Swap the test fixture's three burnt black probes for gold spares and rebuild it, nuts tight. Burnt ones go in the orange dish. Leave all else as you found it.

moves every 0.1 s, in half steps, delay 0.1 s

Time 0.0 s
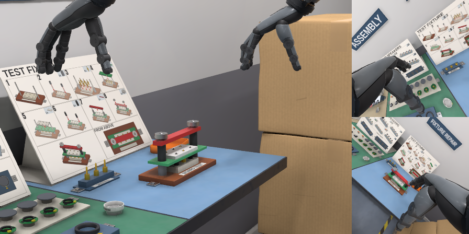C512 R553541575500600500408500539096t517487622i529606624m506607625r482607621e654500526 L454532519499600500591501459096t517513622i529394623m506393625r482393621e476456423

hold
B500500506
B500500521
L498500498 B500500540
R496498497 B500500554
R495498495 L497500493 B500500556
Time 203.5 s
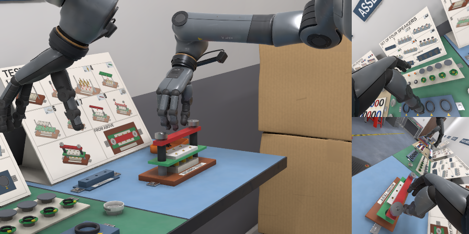C512 R502578598500600500450500413036t515524623i526576624m506576625r487540566e581517570 L443552490500600500598500478096t517513622i529394623m506393625r482393621e485476401

R532500501t501493501 L504496501
Rt505496501
Rt506499500
R499500496t506501500 L498500498
Rt505502500
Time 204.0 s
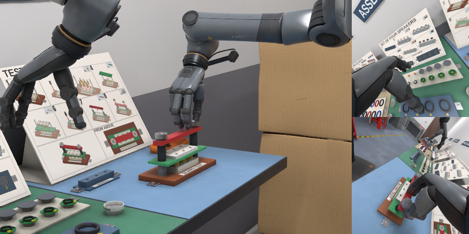C512 R507578599500600500451500413046t515513624i526576624m506576625r487540566e585517570 L444551491500600500598500478096t517513622i529394623m506393625r482393621e484475401

hold
R496500497t502504500 L500500498
R495500495
Rt500505499
Rt500506499
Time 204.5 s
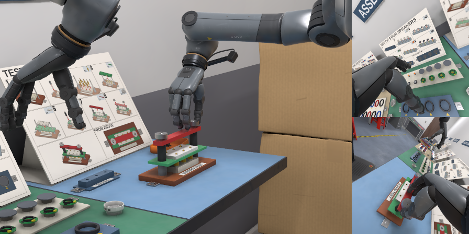C512 R507578599500600500451500413047t519512624i526576624m506576625r487540566e585518570 L444551491500600500598500478096t517513622i529394623m506393625r482393621e484475401

Rt499507499
Rt499508499
R504498488
R512498474t499509500
R508500461t500510500
R491500454t501513500
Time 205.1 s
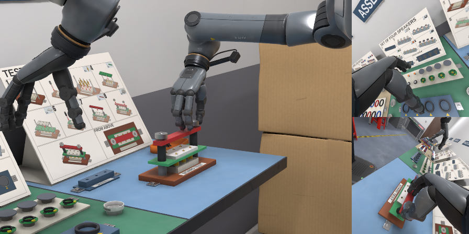C512 R509578595500600500451500413050t517510624i526576624m506576625r487540566e589519569 L444551491500600500598500478096t517513622i529394623m506393625r482393621e484475401

R472498461t500515499
R457498481t498514499 L496502497
R455500505t497507499
R470502525t499497500
R490500537t500494501
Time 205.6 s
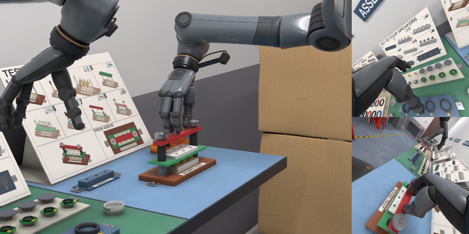C512 R500578592500600499451500413034t517525623i526576624m506576625r487540566e582519569 L443552490500600500598500478096t517513622i529394623m506393625r482393621e485475401

R510498538t500493501 L504498501
R527498531 L504498501
R540500517t501495500
R543502497t503494500
R543502475t507495501 L504498501
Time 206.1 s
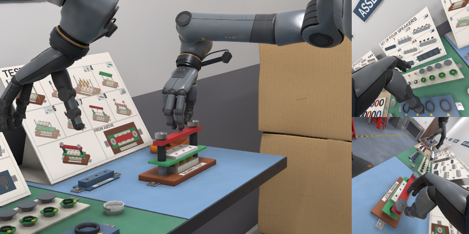C512 R505578598499600500452500413044t509515623i526576624m506576625r487540566e584518570 L443552491500600500598500478096t517513622i529394623m506393625r482393621e485475401

R529500458t510500501 L506496499
R502498452t510507501
R485498455t506510500 L499498494
R485500465t503509499 L493502495
R503502492t499505499 L494504497
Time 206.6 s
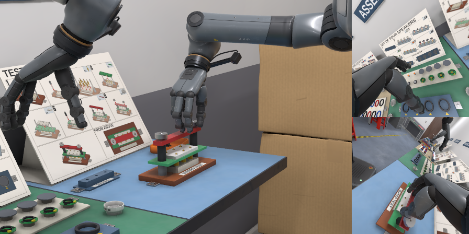C512 R507578589500600500451500413042t521517624i526576624m506576625r487540566e591520568 L444551490500600500598500478096t517513622i529394623m506393625r482393621e485475401

R527502531t497501500
R526500555t496499500
R501500559 L504496503
R485500544t498504500i500496500m500495500
R488500522t499500500
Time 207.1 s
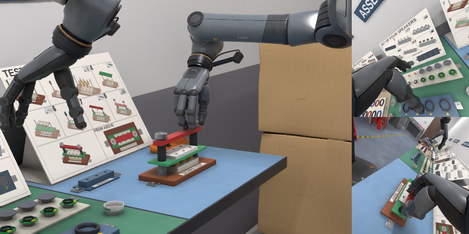C512 R509578600500600499451499413040t517518623i526575624m506575625r487540566e585517570 L444551491499600500598501478096t517513622i529394623m506393625r482393621e485475401

R497500506i500496500m500495500
Ri500496500m500495500
Ri500496500m500495500
Ri500496500m500495500 L502500500
Ri500496500m500495500
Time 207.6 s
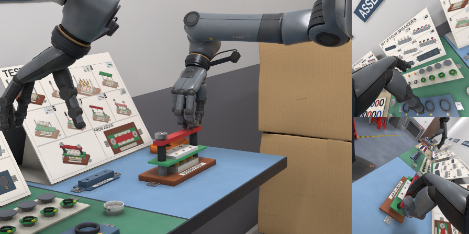C512 R509578601500600500451500413033t517518623i525569624m506567625r487540566e585517570 L444551491499600500598501478096t517513622i529394623m506393625r482393621e485475401

Ri500496500m500495500
Ri500496500m500495500
Ri500496500m500495500
Ri500496500m500495500
Ri500496500m500499500
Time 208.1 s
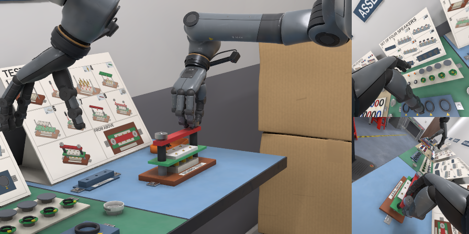C512 R509578601500600500451500413027t517518623i525562625m506561625r487540566e585517570 L444551491500600500598500478096t517513622i529394623m506393625r482393621e485475401

Ri500496500
R502500502500504500500t500505500i500499500m500497499
R502500502500522500500t501517498i500494498m500491497r500500498
R502500500500542500500t503529492i499488495m500485493r500500497
R502500500500552500500t504536487i499482493m500481490
R502500500500552500500r500500497
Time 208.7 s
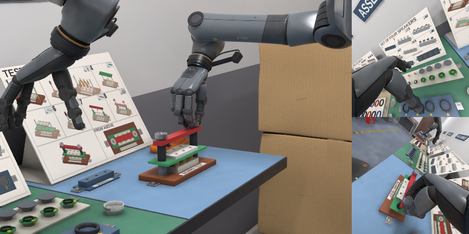C512 R508578601500600500434500425020t516523623i525561624m506559625r487540564e592520568 L444552491500600500598500478096t517513622i529394623m506393625r482393621e485475401

R502500498500552500500t506536486i498481492m500479489r500500497
R502500498500554500500
R502500498500554500500r500500497
R502500498500554500500
R504500499500552500500
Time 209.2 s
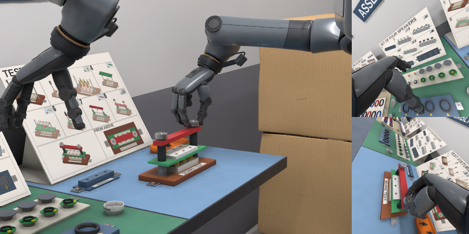C512 R508578601500600500406500466019t515524623i525561624m506559625r487540560e603524562 L444552491500600500598500478096t517513622i529394623m506393625r482393621e485475401

R505500497500552500500r500501498
R505500497500554500500
R505500497500554500500
R505500497500554500500t509535486m500478488r500501498
R505500497500554500500
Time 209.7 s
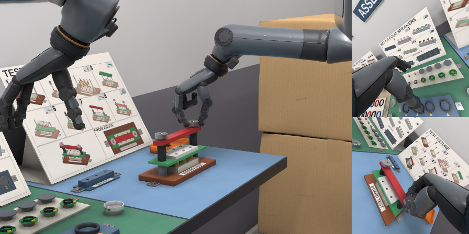C512 R508578601499600500401499515019t513525623i525560624m506560625r487541558e609529553 L443552491500600500598500478096t517513622i529394623m506393625r482393621e485475401

R505500495500554498500
R505500495500552498500t511535487m500477488r500501500
R505500497500540500500
R507500497500528498500i499482493m500475487r500501500
R506502499498522498500
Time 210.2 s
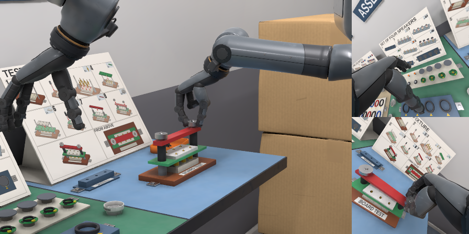C512 R508578601499600500416499554018t515525623i525558624m506562626r486543557e607537544 L443552490500600500598500478096t517513622i529394623m506393625r482393621e485475401

R504498501500498500500m500474486
R504498499
hold
hold
hold
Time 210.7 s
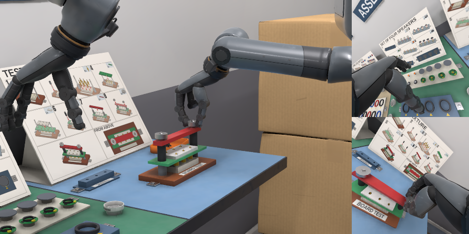C512 R508578601499600501416499554018t517525623i525558624m506562626r486543556e607536545 L443552491500600500598500478096t517513622i529394623m506393625r482393621e485475401

R502498498500500500500
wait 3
Rt507533488i499485494
Rt503516496i499493498m500487495
Rt500499500i500501500m500499500
Rm500501500
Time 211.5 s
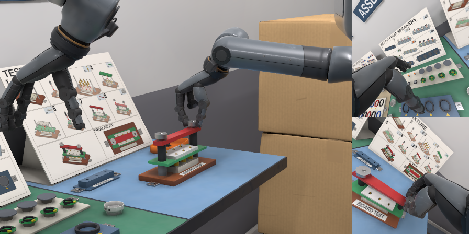C512 R508578601498600501416498554020t516524623i525559625m506562627r486543556e607536545 L444552491500600500598500478096t517513622i529394623m506393625r482393621e485475401

Rt500499500i500501500m500501500
Rt501499499i500501499m500501499
Rt500497499i500503499m500502499
Rt500494500i501511499m500510498r500498504
Rt500496501i501513500m500510498r500499505
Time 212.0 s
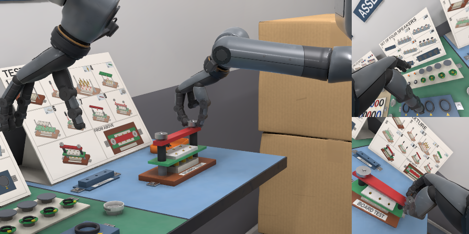C512 R508578601499600501416499554028t516521623i525564624m506567626r486543557e607537545 L444552491500600500598500478096t517513622i529394623m506393625r482393621e485475401

Rt500500501i501509501m500506499r500499505
Rr500499506
R500492500t500497500i501506500m500505500
R500478500500502500500t500490500i501511500m500511500r500499504
R504456501t500489500i501511500m500511500
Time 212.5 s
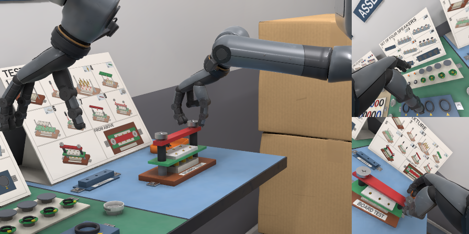C512 R508576601499600501416499555045t516517624i526578625m506578625r487541565e607536545 L444552491500600500598500478096t517513622i529394623m506393625r482393621e485475401

R506434503
R516422513r500500501
R532422526
R551430537498498500500
R563440547
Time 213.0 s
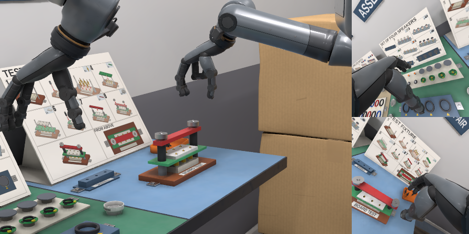C512 R515557606499600500416499555059t516509623i527585625m506585625r487540567e611531550 L444552490500600500598500478096t517513622i529394623m506393625r482393621e485475401

R565450549
R560458544
R547468536
R532476526500500498500
R518488513
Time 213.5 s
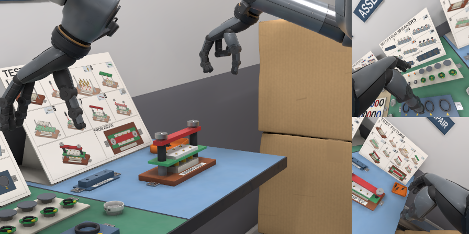C512 R529546617499600500416499554059t516509623i527585625m506585625r487540567e617526553 L444551491500600500598500478096t517513622i529394623m506393625r482393621e485475401

R507496505
hold
hold
hold
hold
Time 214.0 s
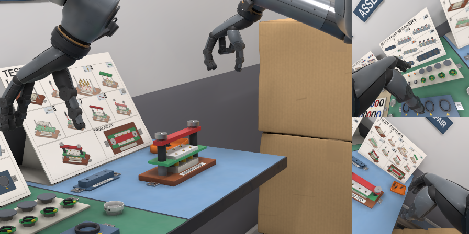C512 R530546618499600500416499554059t516509623i527585625m506585625r487540567e617525553 L444551491500600500598500478096t517513622i529394623m506393625r482393621e485475401

hold
R502500500
hold
hold
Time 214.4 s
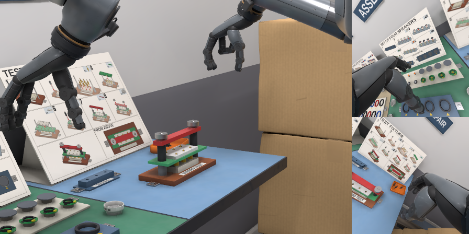C512 R530546618499600500416499554059t516509623i527585625m506585625r487540567e617525553 L444551491500600500598500478096t517513622i529394623m506393625r482393621e485475401

R500498500
hold
hold
R500500500
done
